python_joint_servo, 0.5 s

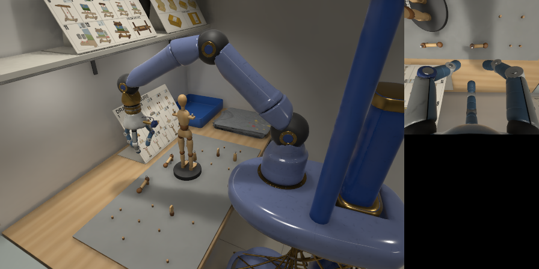R joints -3 40 5 80 -4 60 -49, 601 58 1005, 0 0 -100, 54 84 0, 48, tips 0 -32 147, 28 16 146, -28 16 147. Torso joints 591. Base. Camera 44 690 1514, 35 -79 -50, -92 -40 -3
arm.servo_j([-0.044, 0.701, 0.095, 1.389, -0.065, 1.055, -0.847])
arm.gripper.move(0.048)
arm.move_thumb(0.000, -0.032, 0.147)
arm.move_index(0.028, 0.016, 0.146)
arm.move_middle(-0.028, 0.016, 0.147)
torso.move(0.591)
base.move(0.000, 0.000, 0.000)

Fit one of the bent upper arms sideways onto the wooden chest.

arm.servo_j([-0.015, 0.905, 0.183, 1.369, -0.186, 0.880, -1.221])
arm.move_thumb(0.000, -0.031, 0.147)
arm.move_middle(-0.027, 0.016, 0.146)
